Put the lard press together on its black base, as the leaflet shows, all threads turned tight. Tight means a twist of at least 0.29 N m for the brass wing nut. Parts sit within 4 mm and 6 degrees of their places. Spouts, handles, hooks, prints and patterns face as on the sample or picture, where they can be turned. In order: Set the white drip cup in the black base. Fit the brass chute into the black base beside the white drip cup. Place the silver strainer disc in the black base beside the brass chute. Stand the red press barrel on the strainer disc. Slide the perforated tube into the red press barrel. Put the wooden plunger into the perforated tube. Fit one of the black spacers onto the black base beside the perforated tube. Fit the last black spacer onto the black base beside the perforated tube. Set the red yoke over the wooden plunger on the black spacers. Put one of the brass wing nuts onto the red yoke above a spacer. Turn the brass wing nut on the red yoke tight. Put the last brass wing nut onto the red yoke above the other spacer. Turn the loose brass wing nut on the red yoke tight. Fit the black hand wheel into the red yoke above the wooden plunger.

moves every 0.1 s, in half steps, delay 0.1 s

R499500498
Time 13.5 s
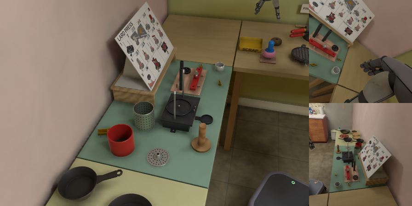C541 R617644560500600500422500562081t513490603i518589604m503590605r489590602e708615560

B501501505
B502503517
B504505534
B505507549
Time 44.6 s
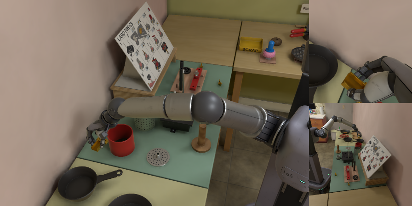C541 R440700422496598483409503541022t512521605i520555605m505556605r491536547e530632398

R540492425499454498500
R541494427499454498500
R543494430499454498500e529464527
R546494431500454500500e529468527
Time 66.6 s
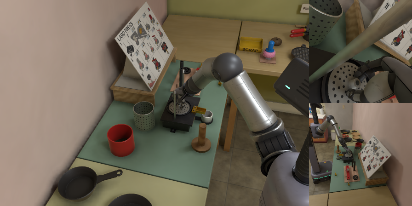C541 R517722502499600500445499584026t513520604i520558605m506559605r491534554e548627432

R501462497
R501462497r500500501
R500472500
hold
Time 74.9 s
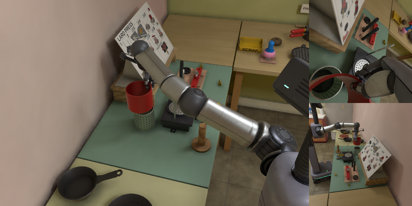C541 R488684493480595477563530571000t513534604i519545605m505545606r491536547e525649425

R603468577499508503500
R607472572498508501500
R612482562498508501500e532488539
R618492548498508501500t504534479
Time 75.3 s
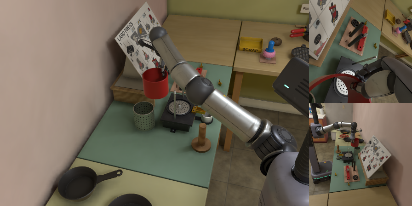C541 R506680508479595478567530568000t513534604i519545605m505545606r491536547e531646433

R610512528498506504500
R592534503499504503500
R562564487499504503500
R533592484
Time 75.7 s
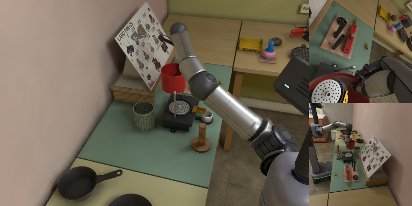C541 R524684513478595478569531566000t513534604i519545605m505545606r491536547e530645431

R510602489e476538492
R502592496
R502562496
R502528496
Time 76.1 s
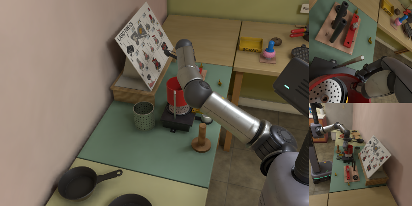C541 R526702512478595479570531565000t513534604i519545605m505545606r491536547e526651429

R504502495
hold
hold
hold
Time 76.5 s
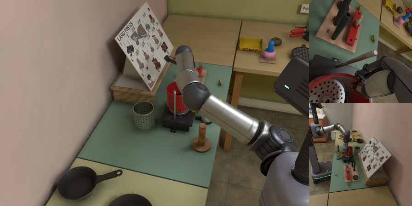C541 R526705512478595479570530565000t513534604i519545605m505545606r491536547e526652429

Rt503534479m498479486
hold
R501490494
hold
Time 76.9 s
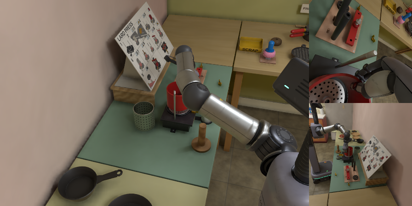C541 R526705512478595479570530565000t513534604i519545605m505545606r491536547e526652429

hold
hold
R505492497
hold
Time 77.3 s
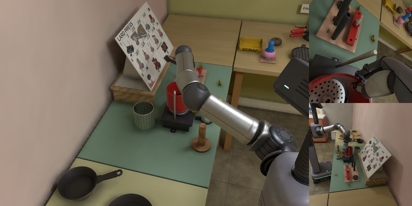C541 R526705511478595479570530565000t513534604i519545605m505545606r491536547e526652429

hold
R504496495
R504500495
R504506495
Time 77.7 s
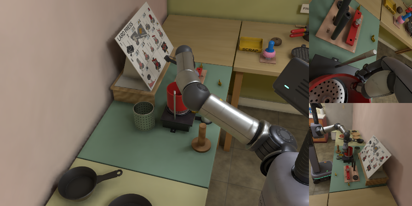C541 R526705511478595479570530565000t513534604i519545605m505545606r491536547e526652428

R504506495
R505508497
R505508497
R505512497
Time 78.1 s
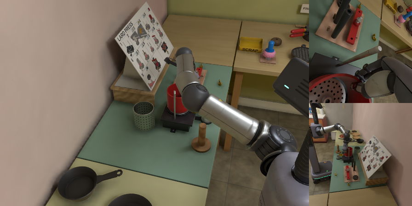C541 R526708511478595479570530565000t513534604i519545605m505545606r491536547e525653428

R504512495498500504500
R504506495t502534479i497485492
hold
hold
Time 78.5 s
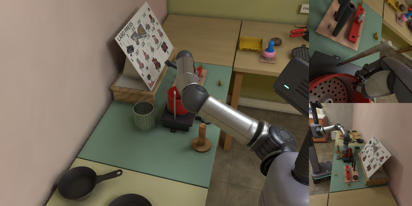C541 R527711511478595479569531565000t513534604i519545605m505545606r491536547e525653428

R503492498498500504500
hold
hold
hold
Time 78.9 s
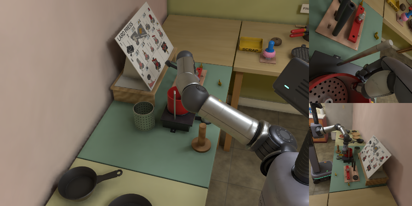C541 R527711511477595478569532565000t513534604i518545605m505545606r491536547e525653429

hold
R502496496500500500500t500518492i499492497m499488494
Rt501500500i500499500m500499500
R502496496t500498500i500501500m500502500
Rt500497500i500502500m501503500
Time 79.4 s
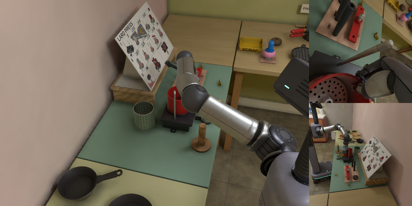C541 R527711511478595479569531565000t513533604i518546605m504546606r491536547e525653429

R501498497t500497500i500503500m500504500
Rt500493500i500508500m500508500r500499502
Ri501507500r500499504
Ri501504500m500504499r500499504
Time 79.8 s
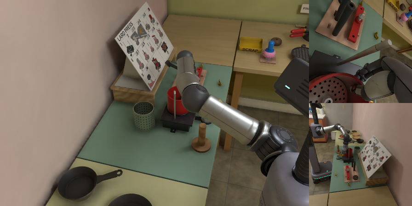C541 R527711511477595478569531565012t513528604i518552605m505552606r491535548e525653429

Rr500499505
Ri501500500r500499504
R502490499r500499504
R502476499
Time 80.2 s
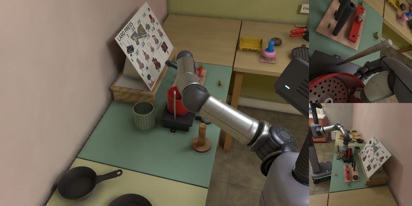C541 R527711511477595478569532565017t513525604i520554605m505554605r491534554e525653429

R502460499
R501444497
R501440497
R501444497e506486501
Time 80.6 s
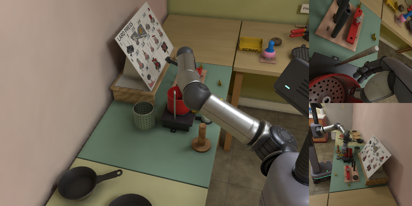C541 R527704511477595478569532565017t513525604i520554605m505554605r491534555e527649429

R501460497
R501478497
hold
hold
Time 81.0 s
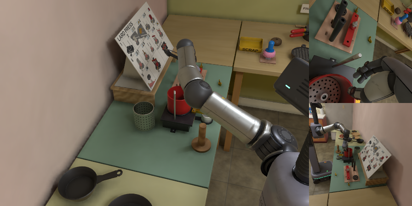C541 R527698511477595478569532565017t513525604i520554605m505554605r491534555e527648428

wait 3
R500500500
hold
R500500500
hold
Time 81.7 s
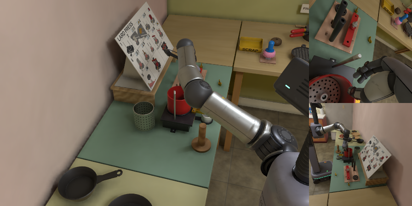C541 R527698511477595478569532565017t513525604i520554605m505554605r491534555e527649429

hold
Rt500498500i500503500
Rt499486502i501518501m501510501r500500505
Rt499466498i500533497m500527499r499508525
Rt499455491i499545488m499546491r498540541
Rt499460485i497538484m498541488r498564531
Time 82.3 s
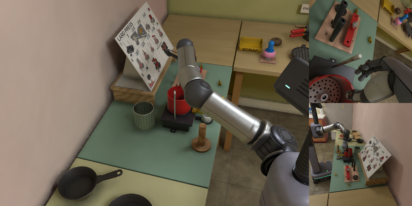C541 R527698511477595478569532565059t512503606i521578605m505572606r491535572e527649429

Rt501474485i497524487m498530487r499564509
Rm499515491
Rr501516493
Ri500501499m500502498r500510494
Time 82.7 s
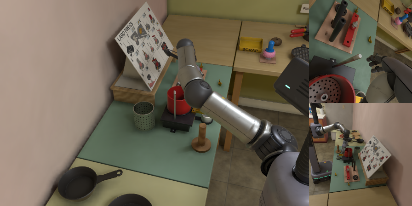C541 R527698511477595478569532565081t513470590i517609590m503610592r489603592e527649429

R496490505500496500500t500506506i500491507m500490508r500498503
R490472518503490501500t500512509i500488509m500488509r500495505
R475462539506480501500t500509507i500495504m500496503r500495504
R457466560510470501500t500507504i500497501m500500499r500495503
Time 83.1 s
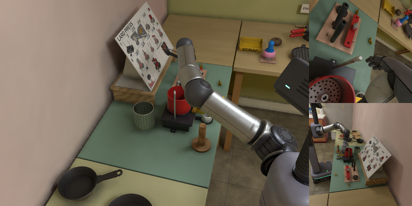C541 R525695513478595478567531568081t513476596i517601597m503602598r490604594e529648432

R436478567513462501500t500495497i500497502m500497502r500496502
R418490561514458500500t500498498r500496503
R406496535514458500500t500499499
R401502504514458500500t500502501
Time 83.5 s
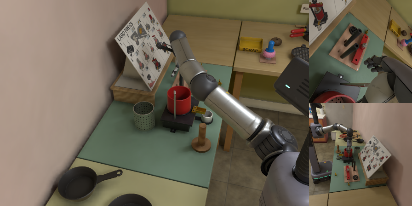C541 R514692524483596480549526583081t513476595i517598599m503599600r490599597e535652442

R401504470514458500500
R406506446516456499500t500502501
R416508427515456498500t500505503i500497502m500498501e443492410
R426510417514458496500t500516506i500489504m500494502
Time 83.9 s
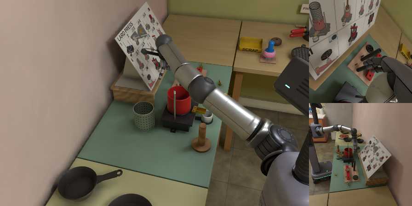C541 R496693520488598485526518595081t513480597i517598599m503598600r490599597e528652433

R432514411516458495500t500501501i501500500m500501500
R437516407516458495500m500502499
R442522404515458493500i500506497m500503499
R447528401515460493500
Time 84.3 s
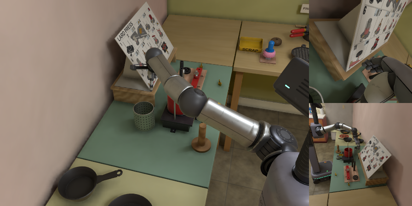C541 R484696504494600492500508600081t513483600i518596600m503598600r490599597e521650415

R455536410515464493500
R465542430510472494500e488514432
R479538456507482496500
R492524479
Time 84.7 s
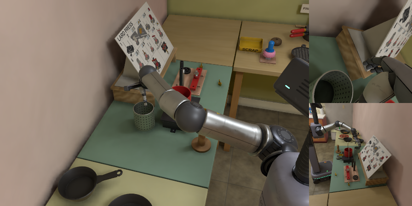C541 R477703490499600499480501598081t513481599i518597599m503598600r490599597e518652402

hold
hold
hold
hold
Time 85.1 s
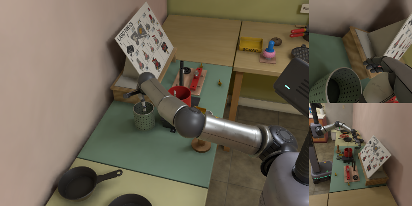C541 R476705489500600500478500597081t513481599i518597599m503598600r490599597e518652401

R501518497
R501538497
R502554499
R502550499
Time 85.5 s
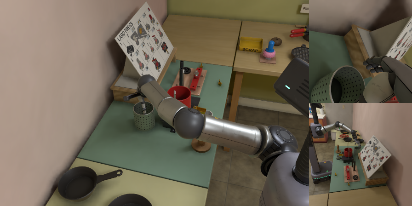C541 R476711488500600500478500597081t513481599i518597599m503598600r490599597e518654401

R502532499
hold
R502502499
hold
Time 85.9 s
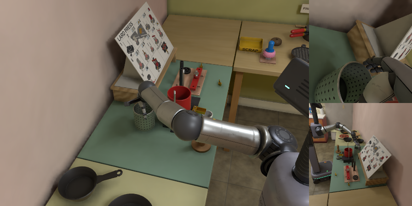C541 R476715488500600500478500597081t513481599i518597599m503598600r490599597e517656401

hold
Rt500504503i500498502m500496503r500495503
Rt500505503i500497502m500495503
Rt500506503i500496503m500495503r500494503
Rt500509503i500495503m500494503r500495503
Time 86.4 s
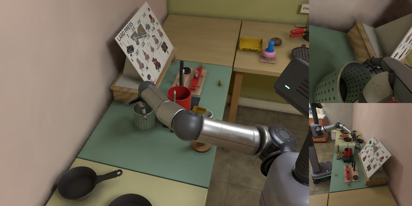C541 R476715489500600500478500597081t513486602i517595601m503594603r490594600e517656401

Ri500495503m500495502r500495502
Rt500501500i500494503m500495501r500495501
Rt500503501i500497501m500499500r500495500
Rt500514503i500492502m500496500
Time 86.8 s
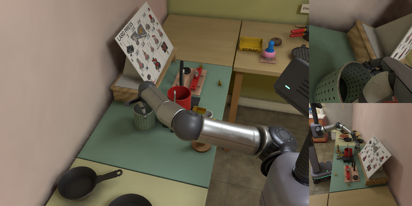C541 R476715489500600500478500597081t513487602i518591603m503590605r490587602e517656401

Rt500526504i500488503m500493501
Rt500529504i500487503m500493501
R502498499
R502480499i499487503
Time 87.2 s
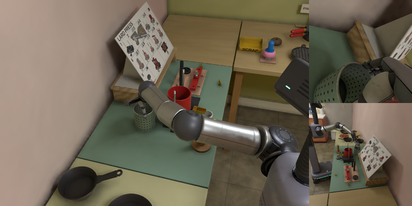C541 R476715488500600500478500597081t512489603i518590604m503588605r490586602e517656401

R502454499500498500500i499487503r500496501
R504420502
R510394505500496500500t501527503i499489503m501485501e517458504
R519386512499492498500t501517500i500491501m500490500r500497500e521452510
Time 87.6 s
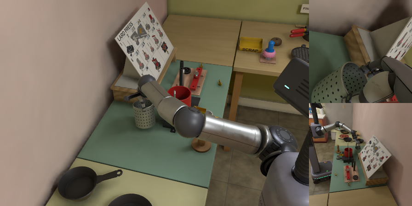C541 R476704489500600500477500597053t513513606i517575608m503581606r490583603e519650401

R527386521499488498500t502525492i500478495m500478497e526446519
R531406523500486500500t499497499i501496498m500492500r500501499
R523444514t499506499i501516497m500496500r500497500
R510476505t499497501i501514499m500496500r500496500
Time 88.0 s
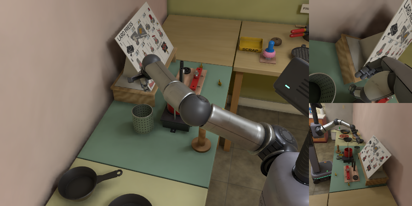C541 R481687493500600500470500595032t513524605i517568606m504567605r490581602e523642404

Ri500501499m500495500r500495500
Rt500503500i500499499m500495500r500496500
Rt500501500i500496500m500495500r500496500
Rt500502500i500495500m500495500r500495500
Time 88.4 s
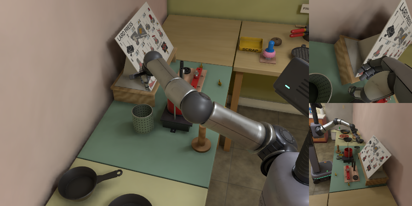C541 R481687493500600500469500595026t513528604i518572605m504561605r490575602e523641405

Rt500502500i500495500m500495500r500495500
Ri500495500m500495500r500495500
Rt500487500i500496500m500506500r500492500
Rt500478500i500505500m500516500r500502500
